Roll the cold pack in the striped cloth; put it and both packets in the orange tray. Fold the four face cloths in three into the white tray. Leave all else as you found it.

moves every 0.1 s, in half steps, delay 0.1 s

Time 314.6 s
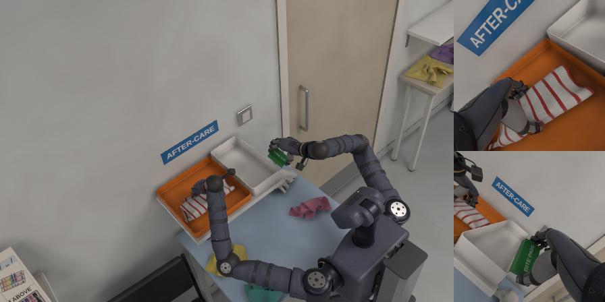C545 R516827553464588529431453555074t515503625i521591626m504593626r488592622l473589609e603838570 L436852527499600502563502423074t515497625i521408626m504408625r487406622l473408608e458859448

Lt500503500i500498500m500498500l500498499
Ll500498499
Li500501500m500501500l500498499
Lt500499500
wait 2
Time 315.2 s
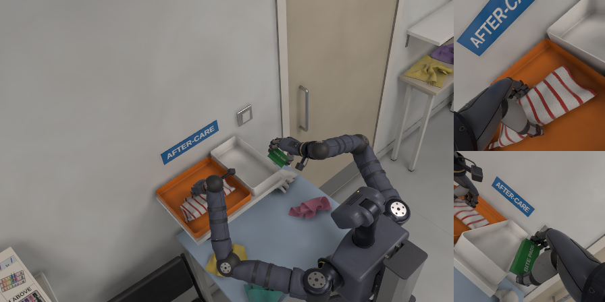C545 R516827553464588529431453555074t515503625i521591626m504593626r487592622l473589609e603838570 L436852527498600502563502423081t515501625i521405626m504405625r487404622l473404606e458859448

hold
L500482500
L500464498502500500500
L500446496504502502500
L503434488506504504500t500497500i500503500m500503500r500503500l500502501
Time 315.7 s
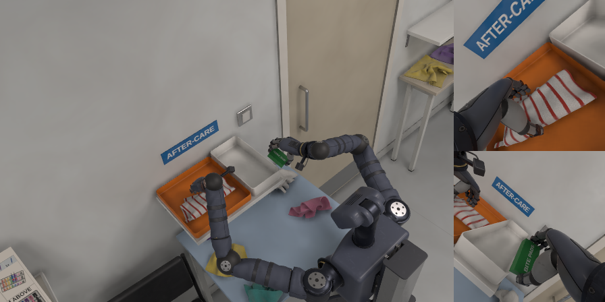C545 R516827553464588529431453555074t515503625i521591626m504593626r488592622l473589609e603838570 L436847526498600503563503423081t515501625i521405626m504405625r487404622l473404606e458856449

L509436458508512506500t500494501i500502500m500502500
L515448427509520509500t500498500m500503500l500504502
L518464409512524507500t500499500m501500500r500504500e477504416
L520482403510526505500t500492500i500504500m500503500r500505500l500504501e478508402
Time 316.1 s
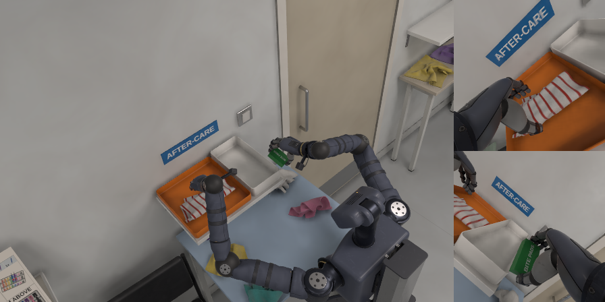C545 R516827553464588529431453556074t515503625i521591626m504593626r487592622l473589609e603838570 L439834516493599510554512417075t515497625i521407626m504408625r487407622l472407608e457852445

R498498496500498500500 L522496405506526502500t500499500i500502500m500503500r500502500l500504501e484514405
R498500496 L524504409502524500500t500498500i500507500m500505500r500505500l500505501e492512403
R496500496498496498500 L526510413502524500500t500499499i500504500m500505500e498514406
R493498492498494498500 L527512416502522498500t500494500i500503500m500505500r500505500l500505500
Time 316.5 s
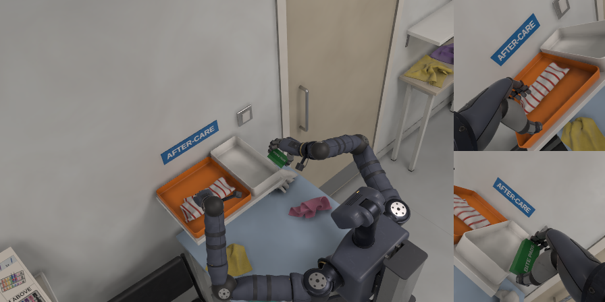C545 R516827552463589529430454555074t515503625i521591626m504593626r488592622l473589609e603838570 L444834496493599515538516409067t515494625i521413626m504412625r487413622l473413609e454854423

R489496489498492498500 L531516422500520498500t500497500i500504500m500505500r500505500
R487498487498490496500 L536522430500520498500t500496500m500505500r500505500l500504500
R477496483496484494500 L542540439500520498500i500504500m500505500r500504500l500502500
R466494474495478492500 L542560445500520500500t500497500i500504500m500505500r500503500l500502500
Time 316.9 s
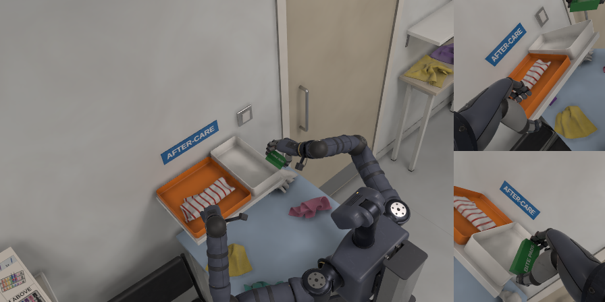C545 R513826549464590525425456550074t515503625i521591626m504593626r488592622l473589609e601838569 L451838480496598517523518404056t515489625i521417626m504418625r488419622l473418609e455859406

R454494465495472490500 L533576454498518498500t500496500i500504500m500503500
R448496463495470490500 L524584465498512498500i500502500m500501500e552500379
R448500467495468492500 L517584483500506498500t500489498i500506499m500503499e561478386
R452504469497468492500 L512580497t500498500i500502500m500501500e558468409
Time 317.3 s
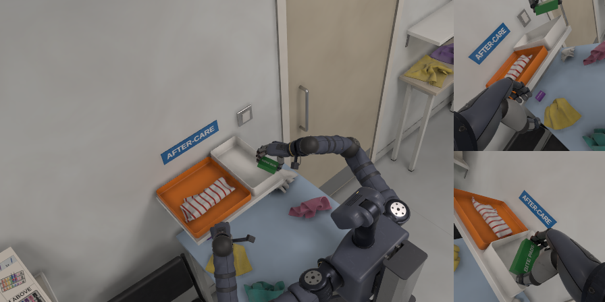C545 R503826541468594514413465535074t515503625i521591626m504593626r488592622l473589609e593837566 L458854471497598517513517402048t515485625i521421626m504422625r488421622l473420609e464864383

R454506473497468492500 L508580504t500501500e552466433
R449510475497468492500 L508580504i500498500m500499500
R447512475499468492500 L508578504t500502500m500499500
R448512473499466492500 L508574506
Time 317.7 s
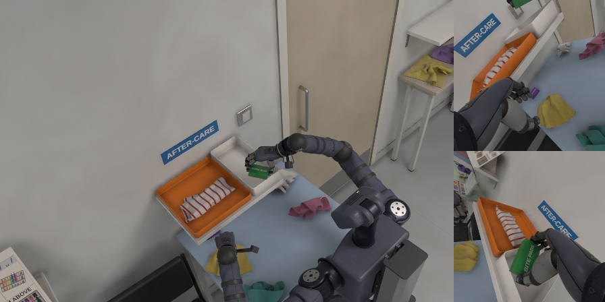C545 R492827535472596504405472513074t515503625i521591626m504593626r488592622l473589609e584838562 L460871472498598517512517402045t515483624i521423625m504423625r488421622l473420609e475857368

R446512473499466492500 L505572510500498500500t500501500
R444514472501468492500 L505570514502496500500t500502500i500499500m500499500r500499500l500499500
R442516472501468490500e453488457 L503568520504492500500
R444516472503468490500e459474453 L498568526504490500500t500502500i500498500m500498500r500498500l500498500
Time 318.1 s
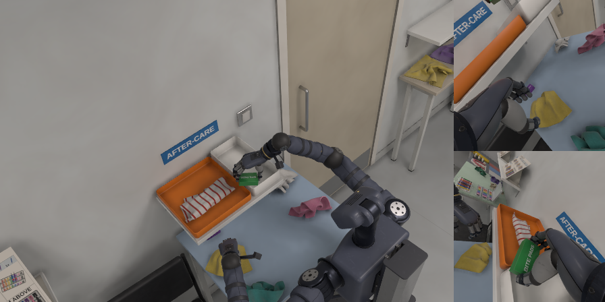C545 R481831528479598497403479488074t515503625i521591626m504593626r488592622l473589609e573839555 L461887475498598518515518403048t515485624i521422625m504422625r488421622l473419609e479854365

R449516479503470490500e463472450 L498566530504488500500
R457520483503472490500e461476447 L498566536504488502500t500503500i500497500m500497500r500498500l500497500
R465526486506474492500e469482454 L491566544506486502500t500502500r500498500l500498500
R471530490508476495500t501528498m500494499e475486458 L485564551508484503500t500503500i500497500m500497500r500497500l500497500
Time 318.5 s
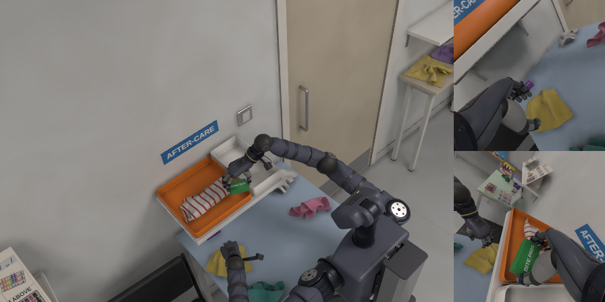C545 R470835523488599496407487466074t515503625i521591626m504593626r488592622l473589609e564834544 L460902482495598520523521405053t515487624i521419625m504419625r487419622l472416609e475857368

R478532495510482495500e480490467 L480558555508484503500
R484530495510486497500e485494477 L481548553508486503500t500502500i500498500m500498500r500498500
R490522497508490499500e493496488 L485534541506488502500
R496512500506494500500e496498494 L490520525504492502500
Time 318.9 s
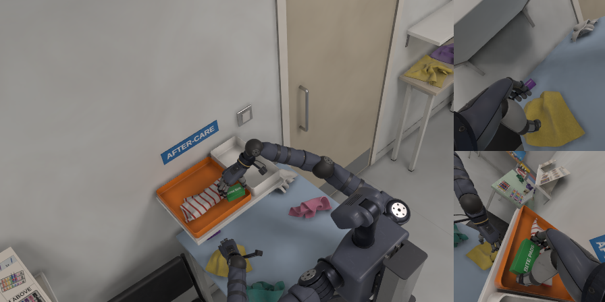C545 R466842522492600502412494453074t515503625i521591626m504593625r488592622l473589609e560831536 L456914493492596525533526409058t515490624i521417625m504417625r487416622l472414609e467868378

R500504500e498498500 L495508512
hold
R502500498500500500500
R502500500
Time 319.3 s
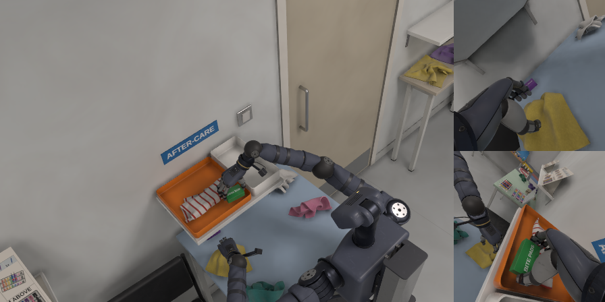C545 R465843522492600504413494451074t515503625i521591626m504593625r488592622l473589609e560831536 L455916496491596526535528410058t515490624i521416625m504416625r487416622l472414609e466871381

hold
hold
hold
R502498500
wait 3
R500502500 L496502508500498500500t500501500i500499500m500499500r500499500l500499500
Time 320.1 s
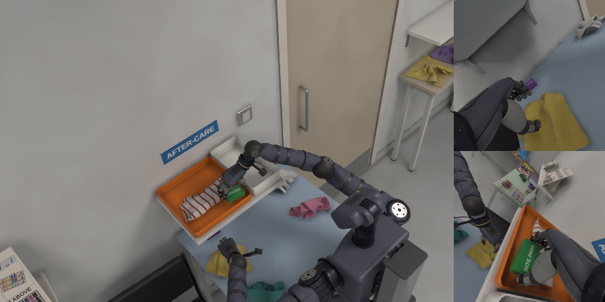C545 R466843522492600504413494451074t515503625i521591626m504593625r488592622l473589609e560831536 L455916496491596526535528410058t515490624i521416625m504416625r487416622l472414609e466871381

R500504500 L491506519500496502500t500503500i500498500m500498500r500498500l500498500
R498508500500498498500e500494496 L484512537502494502500t500502500l500498500
R498510502e500492496 L475516551502492500500t500503500i500497500m500497500r500497500
R498510500500498498500e500498498 L470518558502490500500l500499500
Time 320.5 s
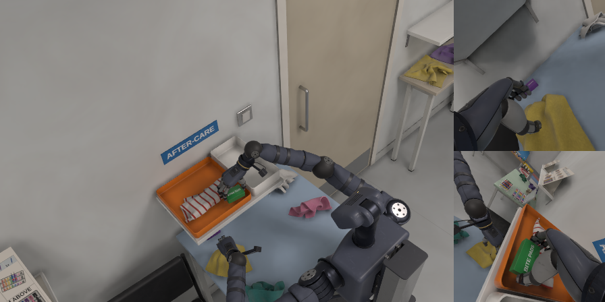C545 R466844522492600503413495451074t515503625i521591626m504593625r488592622l473589609e560831536 L452917500489596526537528412062t515492624i521415625m504415625r487414622l472412609e464875385

R500512500500498498500 L468518560502490502500t500503500i500497500m500497500r500497500l500498499
R500514500 L466516562500490502500
R500514502500500498500e502498500 L464514560498490500500t500502500i500498500m500498500r500498500l500498499
R500512502500500496500e502496496 L464510560496490498500
